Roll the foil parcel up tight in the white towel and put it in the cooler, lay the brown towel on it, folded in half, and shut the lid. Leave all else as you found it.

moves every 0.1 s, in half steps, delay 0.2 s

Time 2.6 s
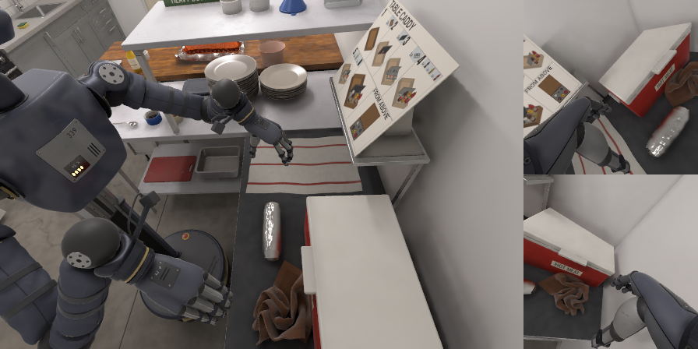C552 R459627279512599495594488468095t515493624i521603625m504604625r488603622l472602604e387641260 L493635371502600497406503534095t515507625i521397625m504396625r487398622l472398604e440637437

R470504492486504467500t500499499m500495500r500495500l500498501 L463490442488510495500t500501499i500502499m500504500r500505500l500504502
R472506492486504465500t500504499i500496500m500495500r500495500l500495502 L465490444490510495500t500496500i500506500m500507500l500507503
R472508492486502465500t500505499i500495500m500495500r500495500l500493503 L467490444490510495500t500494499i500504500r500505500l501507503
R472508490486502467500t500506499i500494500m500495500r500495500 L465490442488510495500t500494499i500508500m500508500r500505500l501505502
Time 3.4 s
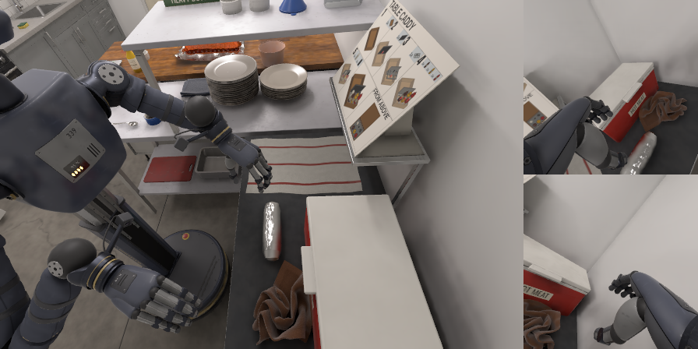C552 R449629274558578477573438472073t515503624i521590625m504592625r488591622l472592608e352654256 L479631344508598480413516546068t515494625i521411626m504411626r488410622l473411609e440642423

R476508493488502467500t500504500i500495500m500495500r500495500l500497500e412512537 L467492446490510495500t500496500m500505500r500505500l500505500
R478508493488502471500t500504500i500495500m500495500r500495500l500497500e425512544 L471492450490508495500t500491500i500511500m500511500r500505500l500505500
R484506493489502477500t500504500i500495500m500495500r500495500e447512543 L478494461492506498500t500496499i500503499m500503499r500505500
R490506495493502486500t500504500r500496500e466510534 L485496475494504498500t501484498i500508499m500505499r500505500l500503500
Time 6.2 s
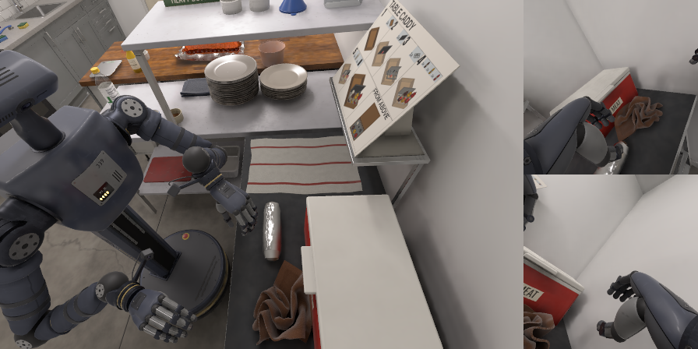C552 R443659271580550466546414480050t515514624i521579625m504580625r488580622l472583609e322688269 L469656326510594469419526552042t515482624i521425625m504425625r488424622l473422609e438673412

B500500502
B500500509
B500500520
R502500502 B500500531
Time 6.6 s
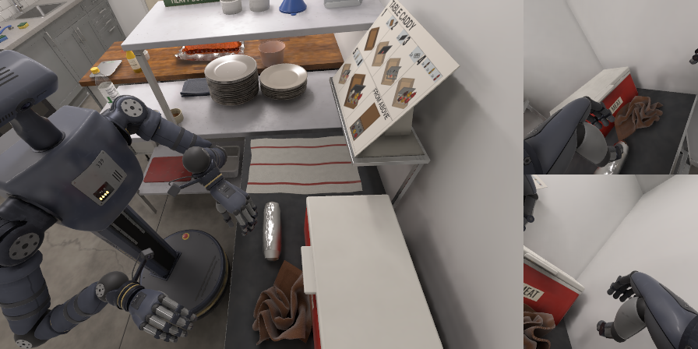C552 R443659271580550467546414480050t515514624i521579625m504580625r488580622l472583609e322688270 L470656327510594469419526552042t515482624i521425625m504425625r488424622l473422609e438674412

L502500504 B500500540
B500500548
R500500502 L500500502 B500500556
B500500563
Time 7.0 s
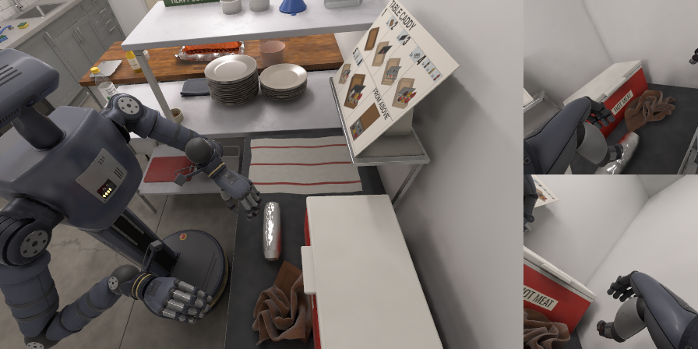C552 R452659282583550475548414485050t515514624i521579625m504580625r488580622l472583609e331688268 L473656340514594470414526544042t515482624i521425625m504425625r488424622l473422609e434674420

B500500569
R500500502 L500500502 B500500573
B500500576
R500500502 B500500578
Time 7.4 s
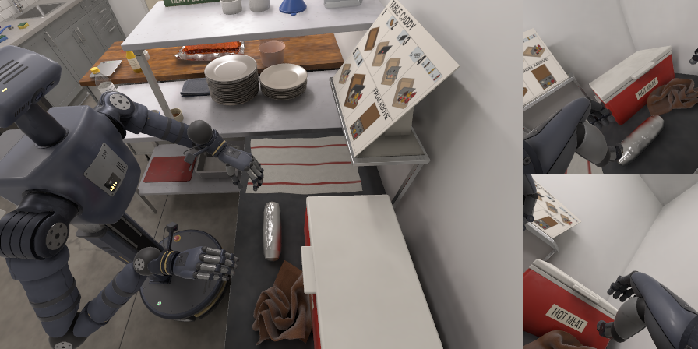C552 R467659305586550492550414495050t515514624i521579625m504580625r488580622l472583609e349688268 L475656366519594473407526526042t515482624i521425625m504425625r488424622l473422609e422674436

L498500502 B500500580
B500500579
B500500577
B500500574
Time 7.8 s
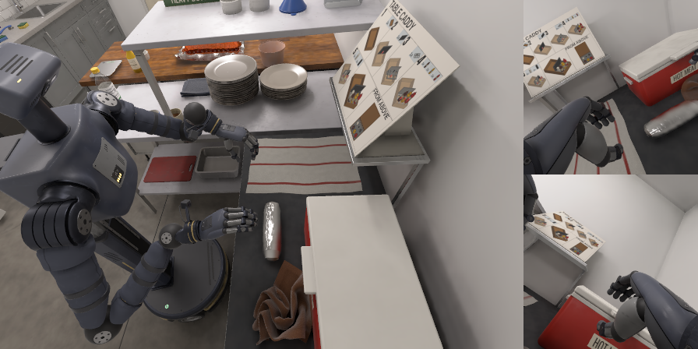C552 R477659336586550513550414507050t515514624i521579625m504580625r488580622l472583609e372689272 L471656398525594478404526503042t515482624i521425625m504425625r488424622l473422609e402674453

L500500498 B500500569
B500500563
B500500556
R500500498 B500500548
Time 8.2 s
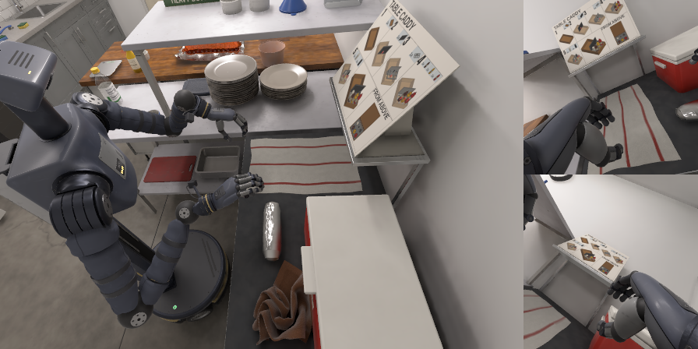C552 R480659366581550531547414518050t515514624i521579625m504580625r488580622l472583609e392689280 L461656425529594484405526482042t515482624i521425625m504425625r488424622l473422609e381674464

L500500498 B500500539
B500500530
R500500498 B500500521
R500500496 L502500498 B500500511
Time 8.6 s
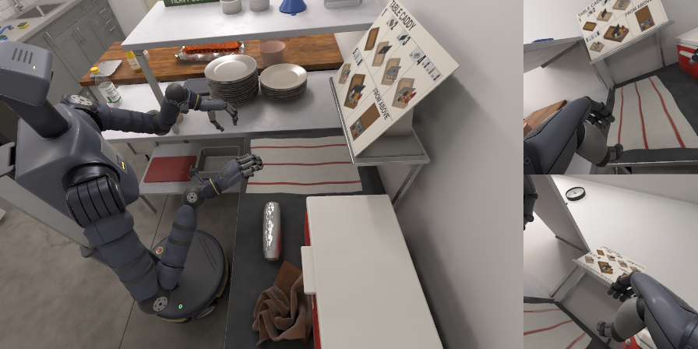C552 R479659385576550542544414524050t515514624i521579625m504580625r488580622l472583609e404689289 L451656440531594489409526469042t515482624i521425625m504425625r488424622l473422609e366674468

B503500498
B512500483
L502500498 B523499466
R508504500 L508504500 B534499452
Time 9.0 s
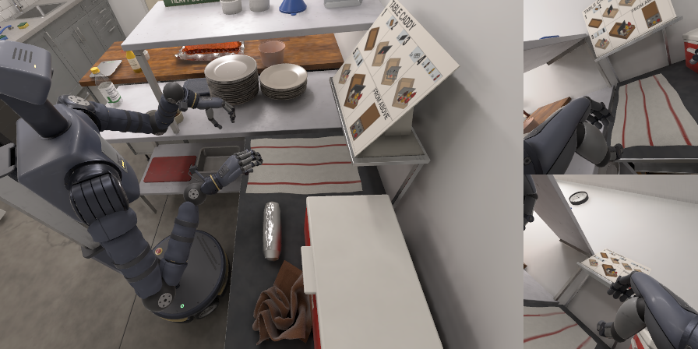C552 R479659387575550543543413525050t515514624i521579625m504580625r488580622l472583609e407688291 L450656442531594489409526467042t515482624i521425625m504425625r488424622l473422609e362674469

L512504501500502502500 B542498442
R506502498500502500500 B547497434
L502500498 B549497430
B548497434
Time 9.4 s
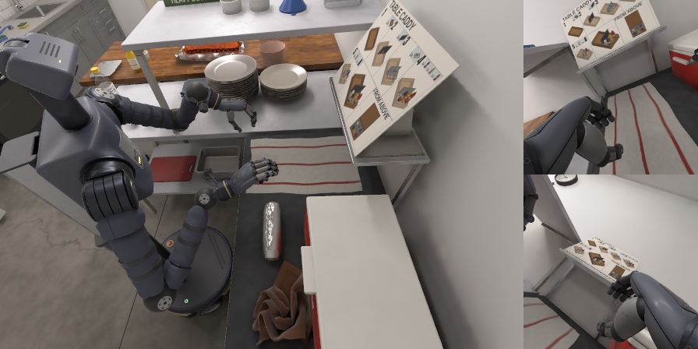C552 R495659374581550531547414518050t515514624i521579625m504580625r488580622l472583609e408688290 L475656433529594484405526482042t515482624i521425625m504425625r488424622l473422609e388674473

B545497439
B538498448
B529499461
R496498502 B518499476
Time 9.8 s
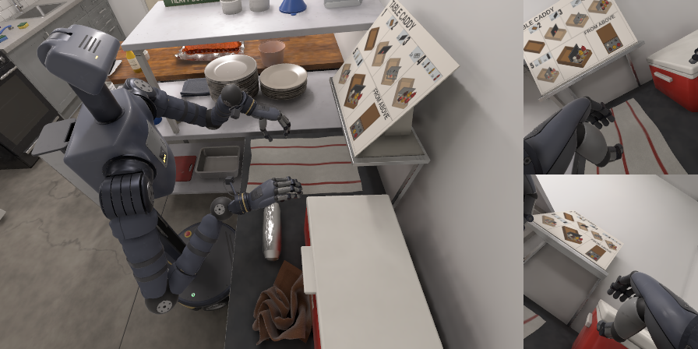C552 R512659354585550514550414508050t515514624i521579625m504580625r488580622l472583609e409689289 L504657416525595479403526501042t515482624i521425625m504425625r488424622l473422609e427673472

L492496502 B507500488
R494496504500498498500 L492496504 B500500488
B499500476
R496498498500500500500 L498498498 B500500468
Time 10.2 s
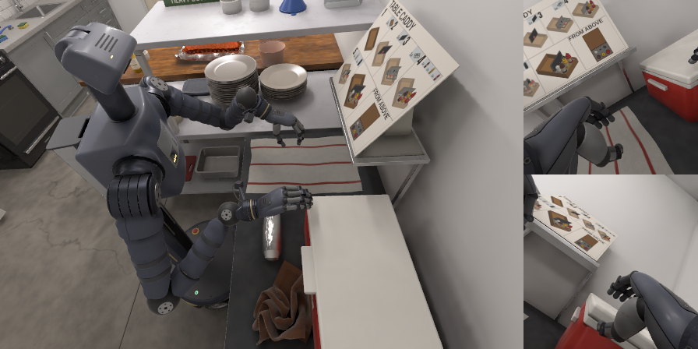C552 R516659347586550509550413505050t515514624i521579625m504580625r488580622l472583609e410689289 L513657409523595478404526508042t515482624i521425625m504425625r488424622l473422609e444673469

R502502494 B500500474
hold
R500500504 L500500504
hold
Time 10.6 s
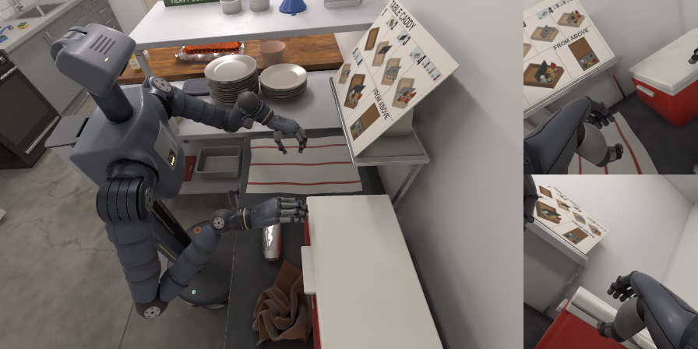C552 R513659336587550502550413501050t515514624i521579625m504580625r488580622l472583609e403688287 L514656398522595476405526515042t515482624i521425625m504425625r488424622l473422609e450673464

L498500504
hold
hold
hold
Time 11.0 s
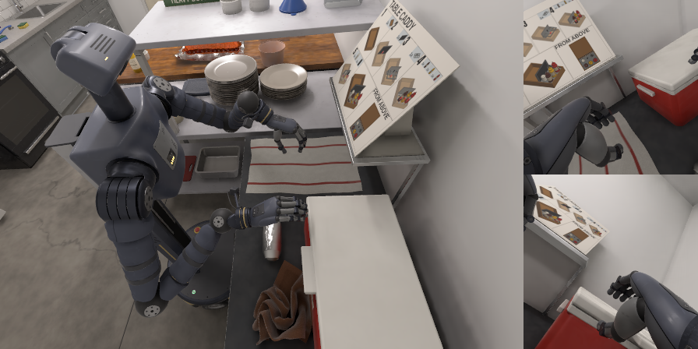C552 R513659338587550502550413501050t515514624i521579625m504580625r488580622l472583609e403689287 L513656400522594476405526515042t515482624i521425625m504425625r488424622l473422609e450673464

hold
R495502490500500496500l500499500 L507502490498500500500t500499500i500501500m500501500r500502500l500501500
R490506471500502492500t500501500r500499500l500498500 L515508475496502502500t501495500i500502500r500505500l500504500
R483510447501502484500i500499500m500499500 L525512453492504502500t500497500i500503500m500503500r500503500l500503500e509498478
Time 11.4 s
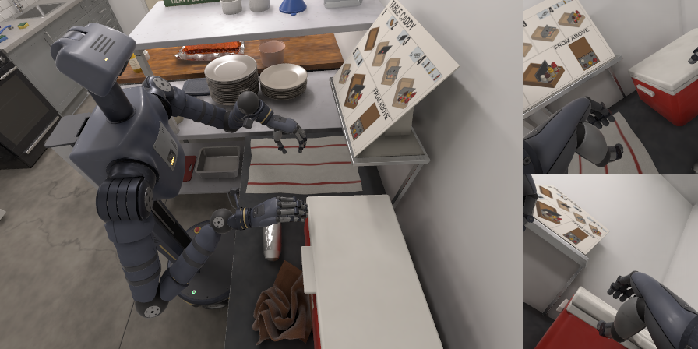C552 R513659337587549503549413501050t515514624i521579625m504580625r488580622l472582609e403689287 L514656399522594476405526515042t515482624i521425625m504425625r488424622l473422609e449674464

R478512433499502480500i500499500m500499500r500498500 L531516440490504501500t501495500i500503500m500502500r500505500l500505500e519486487
R477512439499502482500t500505500i500497500 L529516446492504502500t501486497i500508499m500505499r500504500l500505500e522478497
R483510451499502484500t500501500i500499500 L524514459492504502500t500497500i500505500m500505500r500505500e520478503
R486508459499502486500t500505500i500497500m500498500 L524512465492502500500t499498500i500504500e518478503
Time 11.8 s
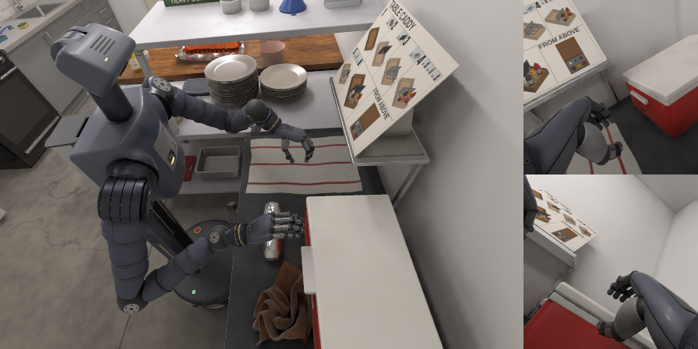C552 R509660325592539501539408501048t515515624i521579625m504579625r488579622l472581609e388688290 L520659389520593470405526516034t515477624i521428625m504428625r488429622l472427609e452672461

R488508459499502488500t500499500i501500500m500499500r500499500l500499500 L524512463492502500500t499502501i500499500m500499500r500503500l500503500e518480497
R485512449501502486500i500499500m500498500 L527514453492504502500t501489498i500505499m500502499r500503500l500504500e515488481
R481516441501502484500m500499500e526516652 L531516444490504501500t500498500i500504500m500505500r500503500
R481514447499502484500l501499500e522504577 L537518440490504501500t500499501i500503501m500508501r500505500l500505500
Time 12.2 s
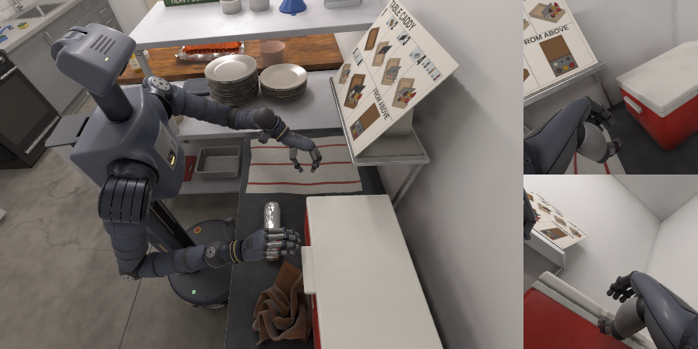C552 R506662315596529500529404501044t515518625i521576625m504578625r488578622l472580609e378693314 L525662380519591464405526517026t515472624i521433625m504431625r488434622l472431609e456667461

R485508455499502486500e513502525 L540520434490504501500t499501502i500502501m500503501l500504500
R490504469501502490500e504502502 L533516440490504501500i500504500m500505500r500505500l500505500
R495500488t500501500e498502492 L522512459492502500500t500496500i500505500m500504500
R498498500e497500490 L511506479494500500500t501494498i500504499m500503499
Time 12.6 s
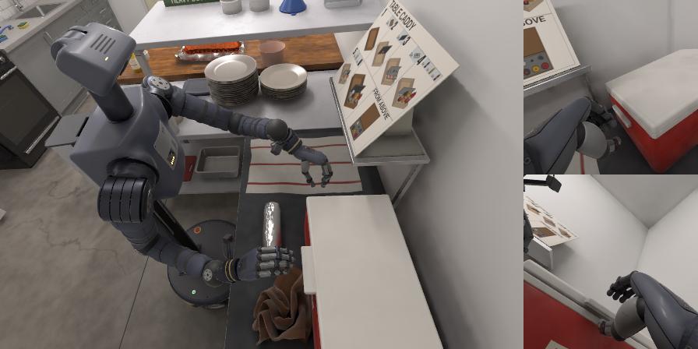C552 R503664304598519499519402500045t515517624i521576625m504577625r488577622l473579609e381695335 L533666366516589457405526518017t515469625i521437626m504437626r488439622l472437609e459666451

L504502494t501486495i500507497m500504498
R500500502 L502500500500500500500t500497499i500502499m500501499
L500500500t500494499i500503500m500502500
Lt501491497i500505499m500503499
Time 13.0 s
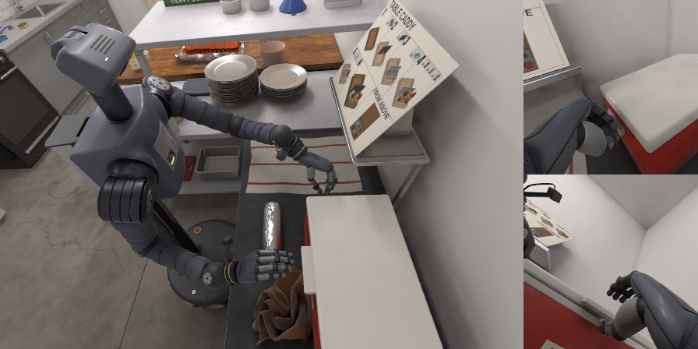C552 R503664304598517498517402500044t515517624i521576625m504577625r488577622l473579609e381695333 L536667362515587454405526518001t516459622i521444624m504442624r488441622l472439609e460666447

R504500500 L502502498t501487495i500507498m500504499
R510500501 L508504496t499508502i500496501m500498501
R520500499e511504477 L518506493500502500500
R532500498e518506465 L529512488
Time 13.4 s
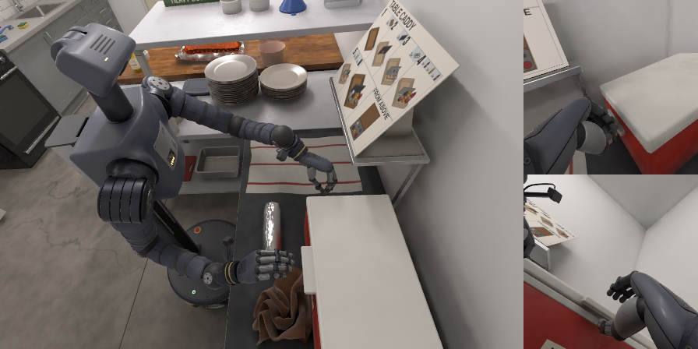C552 R503664304598517498517402500044t515517624i521576625m504577625r488577622l473579609e381695333 L536668362515588454405526518000t515455621i521445624m504445623r488441622l472439609e460666446

R536500496e524508463 L531516484t500504502
R536502498e526508471 L527518485
R530500500e525506483 L519518491
R522498501e521504491 L508518496
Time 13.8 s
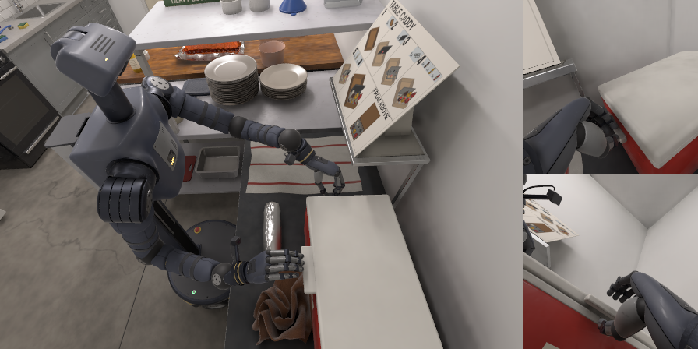C552 R510665303598518498518402500044t515517624i521576625m504577625r488577622l473579609e385697327 L542671359515588454405526519008t515465624i521441625m504441625r488441622l472439609e462664443

R518496501e518504493 L502520498
R516498499e516504493 L500522498
R516498497e513502491 L500526496t499502500
R514494497e509502488 L502528496
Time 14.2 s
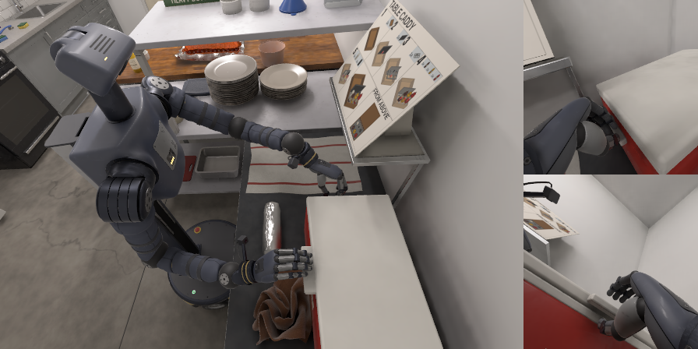C552 R515664304598517498517402500044t515517624i521576625m504577625r488577622l473579609e390698325 L544673358515587454405526519006t516463624i521441625m504441625r488441622l472439609e462664442

R510490497e505502486 L504528496t498505501
R508486498e501500482 L504526496502500502500t497507502
R506482498 Lt496508502
R506480496 Lt495510503
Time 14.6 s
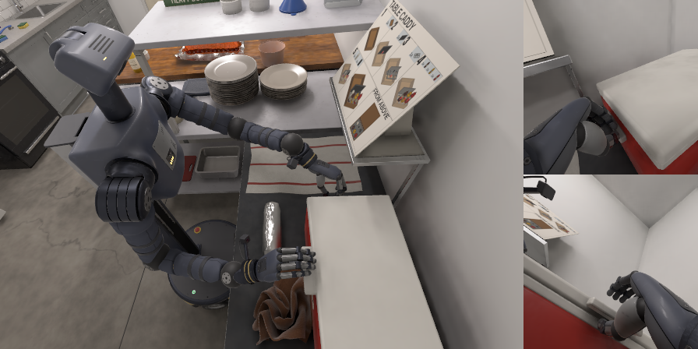C552 R516661304598517498517401500044t515517624i521576625m504577625r488577622l473579609e392698322 L544674359515587453406527519003t518460622i521441625m504441625r488441622l472439609e462665442

R506476496500500502500 Lt495511503
R506472498 Lt494512503
R506470498500500502500t500511499 Lt494513503
R506468498502500502500t499518499 Lt493513503
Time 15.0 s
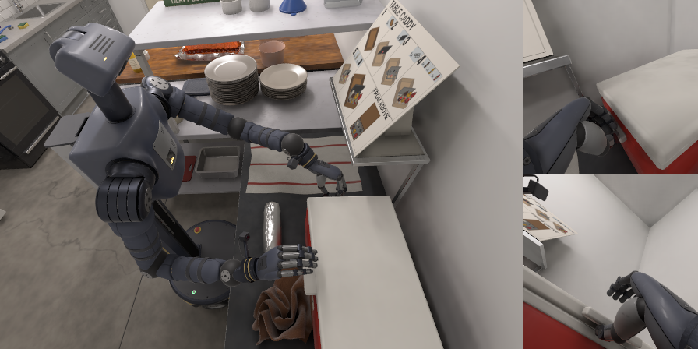C552 R517657303598519498519402500055t515506625i521576625m504577625r488577622l473579609e392697316 L544674358515587453406527519004t518460623i521441625m504441625r488441622l472439609e462665442

R504470500500500502500t499524499 Lt493514503
R506490498500500504500t500517499 Lt492515503
R504496498 Lt492516503
Lt491517503
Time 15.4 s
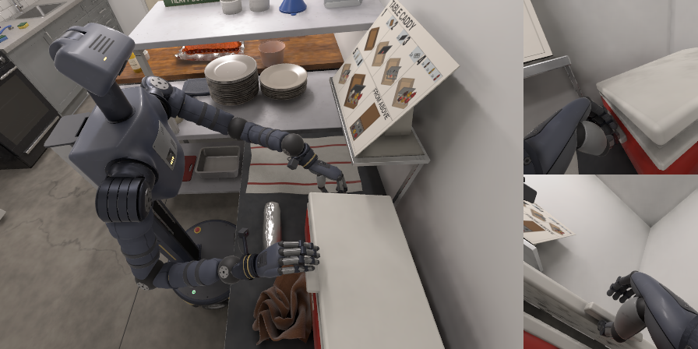C552 R518651303598520498520402500044t514517624i521576625m504577625r488577622l473579609e393696307 L544674358515587453406527519004t518460623i521441625m504441625r488441622l472439609e462665442

hold
Rt501504499 Lt490518503
Rt501503499 Lt489519503
R506494500500500502500t502502500 L500522502t489520503
R510482501500500506500t502501500 L496516506t489520503
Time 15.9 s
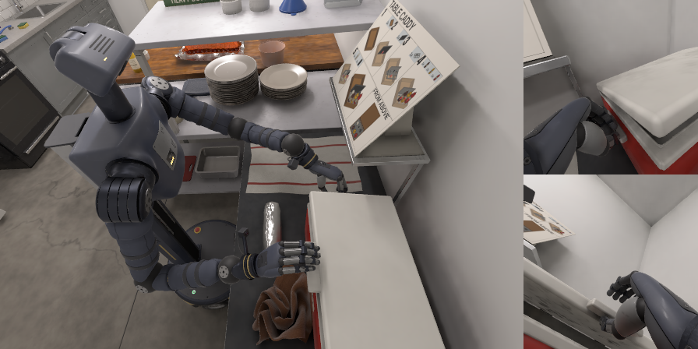C552 R518651303598520498520402499039t514523624i521576625m504577625r488577622l473579609e393695305 L544674358515587453406527519005t517461623i521441625m504441625r488441622l472439609e462665441

R516462499501500510500t502500500 L492496508t497506501
R524442499501500514500 L483480513504498500500t506490499i500501500
R532428500501502518500t501501500 L467472508506496502500t508487498
R540426500501502520500t501501500 L446480499514494505500t506490498
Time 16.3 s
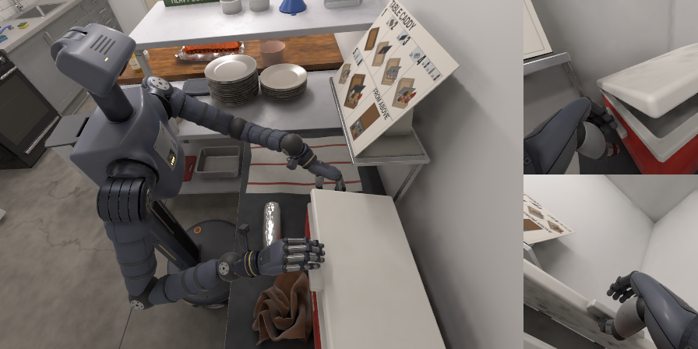C552 R520645303597526499526403499042t515520624i521576625m504577625r488577622l473579609e395691293 L543674359515588454405526519022t508478626i521441625m504441625r488441622l472439609e461666442

R548428499499500520500e589380385 L425494486520490509500t503495499e501498488
R556434497499500522500 L409504473525486511500e513480487
R566440498501500522500t502501500 L408512469527484512500t501500500i500499500m500499500r500499500l500499500e529458486
R572448494503500520500t503501500 L413518471527486512500e535446482
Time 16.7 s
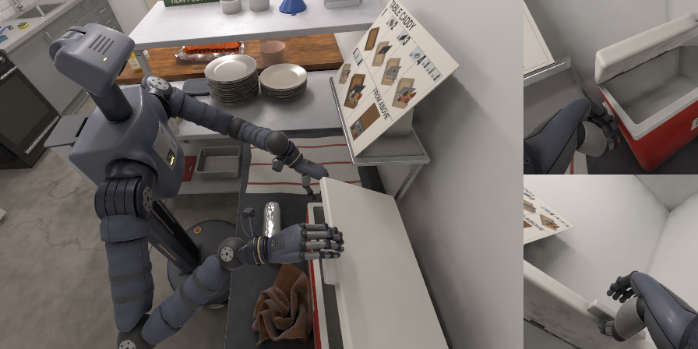C552 R528630303592540498540408500043t514518624i521576625m504577625r488577622l473579609e412668263 L529671358513593465403519515009t515466624i521441625m504441625r488441622l472439609e461666442

R579456490501502520500t504499501e584444495 L424520470523490511500t500506500i500494500m500494500r500494500l500494500e530448474
R585464489501502520500e591486521 L440520467518494509500e522458469
R591468491503500518500t505495502e594496533 L461520478514494507500t500506500i500494500m500494500r500493500l500493500e515466477
R596472495503498518500t503491502e592492537 L475520485510496507500t500508500i500492500m500492500r500491500l500491500e513470485
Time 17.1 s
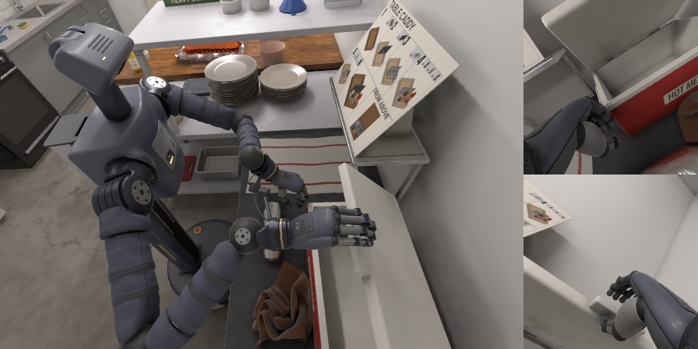C552 R540616303584554497554416499038t514524623i521576625m504577625r488577622l473579609e430645254 L510674352509598483401511508015t515468624i521438625m504438625r488438622l472436609e467656439

R600478500501498516500t501488502e590490543 L482520491508498506500t500506500i500495500m500494500r500494500l500494500e513472489
R600482500501500514500t500484503 L482522491506498506500t500512500i500489500m500488500r500489500l500489500e511472489
R598482498501500510500t499486502 L483520489506498506500t500504500i500496500m500496500r500496500l500496500e509474484
R580470499502498506500 L477516489506498504500t500511500i500490500m500490500r500490500l501492500e509472484
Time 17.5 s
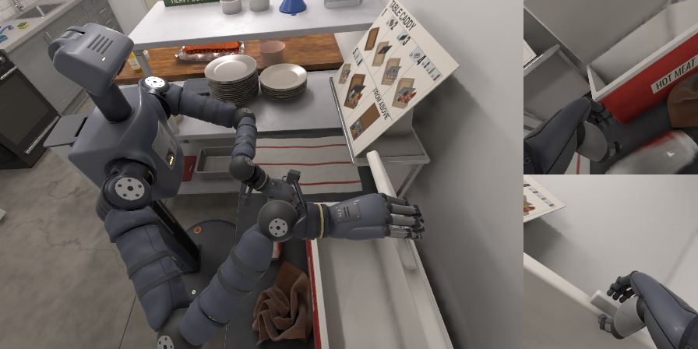C552 R556609302576565498565424499042t518519624i521576625m504577625r488577622l473579609e449641261 L503678349506599490400506505032t515476624i521430625m504430625r488429622l472427609e470649435

R564470502500498504500t499499500 L470514490506498502500t500504500i500497500m500497500r500497500l500497500e509470482
R554476501500500502500t499502499 L470514490506498502500t500511500i500489500m500489500r500489500l500489500e507470480
R548486499500500502500t499504499 L474516491506498504500t500504500i500497500m500497500r500497500l500496500e503480478
R542494498500500502500t499506499 L476516491506498504500t500511500i500489500m500489500r500489500l501493499e499492478
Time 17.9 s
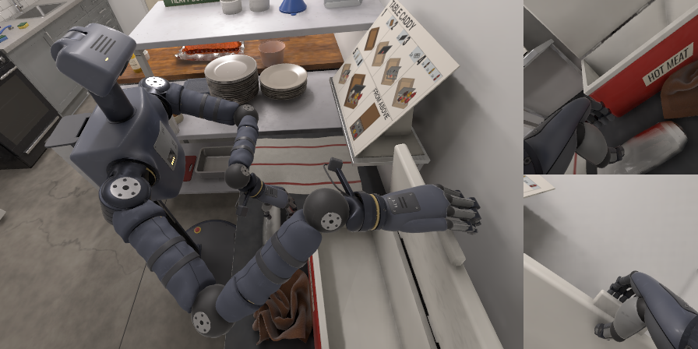C552 R574603302572570499570428499052t516509625i521576625m504577625r488577622l473579609e465637271 L498682347503600495400504504050t515485624i521421626m504421625r488421622l472419610e473643432

R532496500t499506499 L478516491506498504500t500504500i500497500m500497500r500496500l501498499
R518496499t499506500 L484510493504498502500t500511500i500489500m500489500r500489500l500490496
R506496500500502500500t499506500 L488504497t500513500i500488500m500488500r500488500l499486494
L496502500502500500500
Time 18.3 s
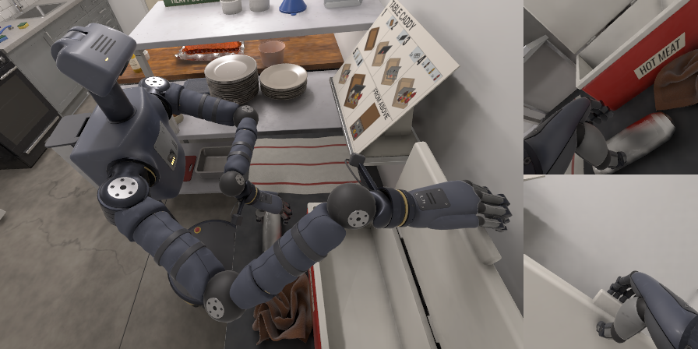C552 R582602302570571499571430499047t515514624i521576625m504577625r488577622l473579609e471633277 L493685345500600499400500502067t515494625i521412626m504412625r488411622l474414610e473641428

R500500502500500500500
Lm500498500
hold
R498498500i500501500 L500502502
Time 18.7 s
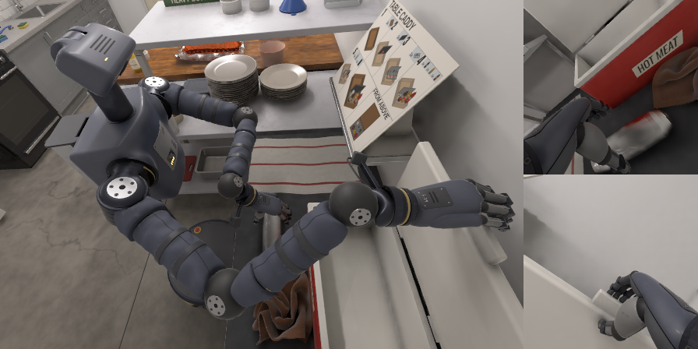C552 R582602302570571498571430498043t515518624i521576625m504577625r488577622l473579609e471633278 L492685345500600500400500502092t515507625i521400626m504400625r488400622l473404606e472641426

R498492500t500500499 L500512502
R494482502t500497500i500502500m500502500r500502500l500502500 L500528504
R486474501t500496500i500502500 L504546506
R474472501t500496500i500502500m500503500r500502500l500502500 L504556506498500500500
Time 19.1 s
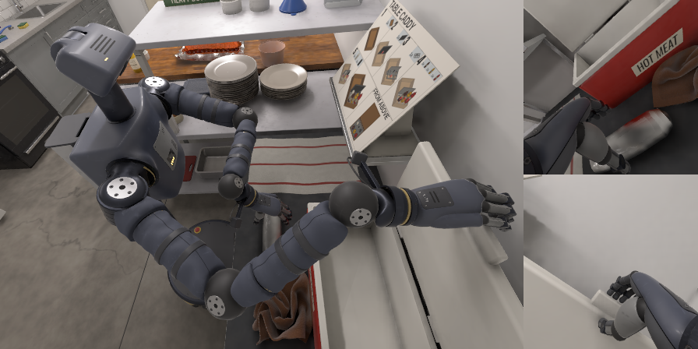C552 R582601302570571498571430498043t515519624i521577625m504577625r488577622l473579609e472632278 L492687345500600500400500502092t515507625i521400626m504400626r488400622l473403606e472642426

R458478502 L502558504e486542507
R444486505500498500500m500501500 L500552502t500499500l499497499e480550505
R434498506500496502500 L500542500t500494502i500503501m500501500e476550503
R427510512500496506500t501501500i500499500m500499500 L500530500t500496500i500504500m500504500r500504500l499500500e480538501
